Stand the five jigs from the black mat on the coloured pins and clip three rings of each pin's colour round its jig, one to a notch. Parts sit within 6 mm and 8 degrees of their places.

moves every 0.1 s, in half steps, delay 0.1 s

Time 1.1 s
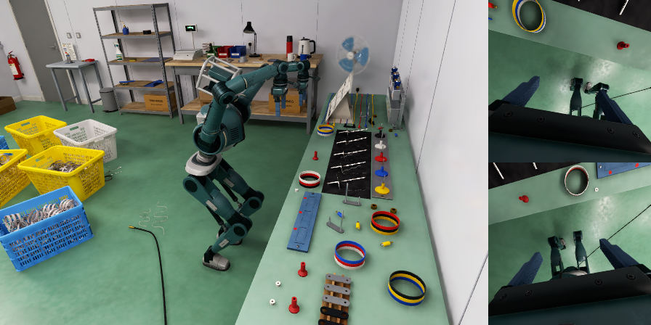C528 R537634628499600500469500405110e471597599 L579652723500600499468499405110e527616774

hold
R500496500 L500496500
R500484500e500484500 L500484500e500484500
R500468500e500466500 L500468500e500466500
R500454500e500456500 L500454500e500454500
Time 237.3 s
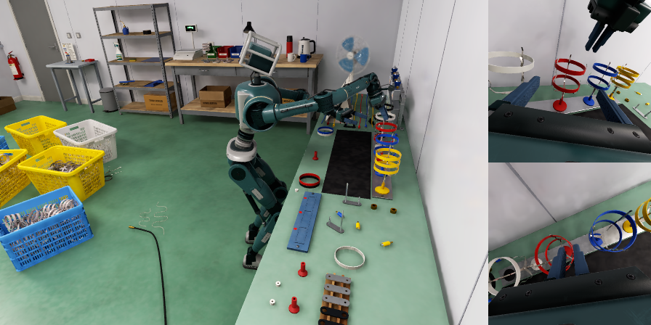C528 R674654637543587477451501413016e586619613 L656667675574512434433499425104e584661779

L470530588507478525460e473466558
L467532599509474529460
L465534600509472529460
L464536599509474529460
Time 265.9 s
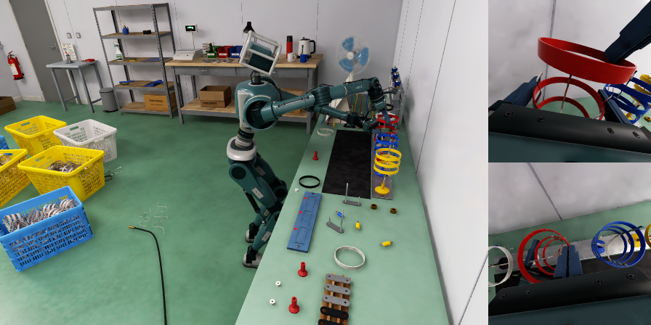C528 R676657636547587486470501405002e583611611 L686673646572509431431500428107e593661736

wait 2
R500504500 L498500499
R499508502 L500500497
R499514502 L500500497
R502516501
R502522501
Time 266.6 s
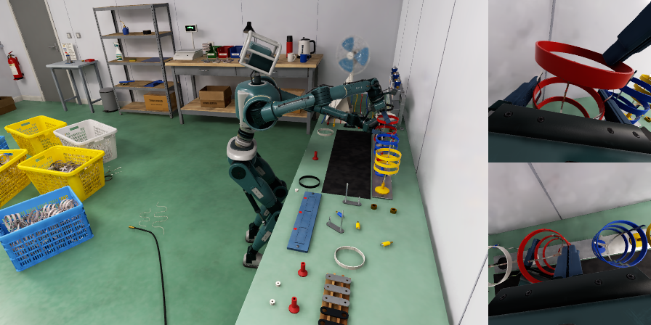C528 R676659636547587486470501405002e583611611 L686673645572509431431500428107e593661735

R499524502
R500526500
R500526500e500504500
R500526500
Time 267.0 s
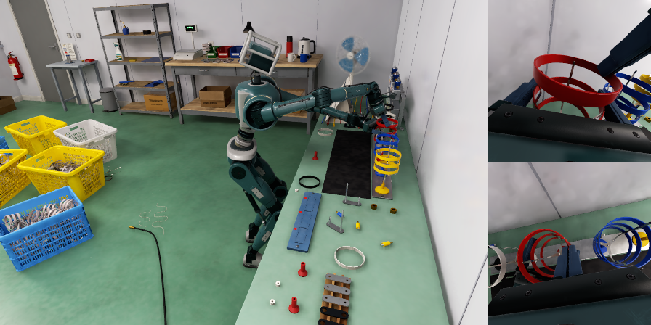C528 R676663636547587486470501405002e583613610 L686673645572509431431500428107e593661735

R500524500
R500520500 L500502500
R500514500 L501508498
R500508500 L500514500
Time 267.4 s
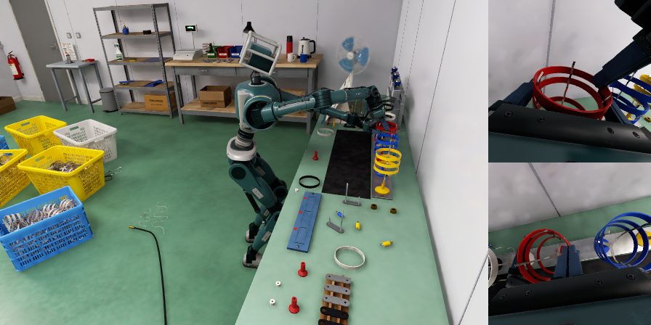C528 R676668636547587486470501405002e584614610 L686673645572509431431500428107e593662735

R500504500 L500516500
L498514499
L498510499
hold
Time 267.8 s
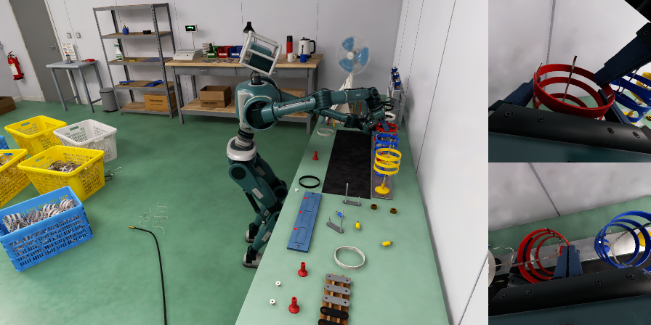C528 R676669636547587486470501405002e584615610 L686676645572509431431500428107e592664734

hold
L500500500
hold
R500500500500500500514 L500500500500500500510
hold
